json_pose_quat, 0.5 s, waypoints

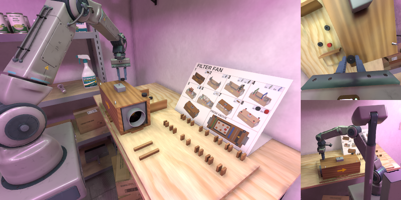R 501 362 176, 0 0 -100, -95 30 0, 27. Base. Camera 210 -458 416, 46 78 -42, 85 -53 -4
{"arm": {"position": [0.501, 0.362, 0.176], "rotation": [0.002, 0.592, -0.806, 0.000], "gripper": 0.027}, "base": [0.000, 0.000, 0.000]}

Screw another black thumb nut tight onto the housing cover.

{"arm": {"position": [0.501, 0.363, 0.174], "rotation": [0.002, 0.671, -0.741, 0.000], "gripper": 0.035}}
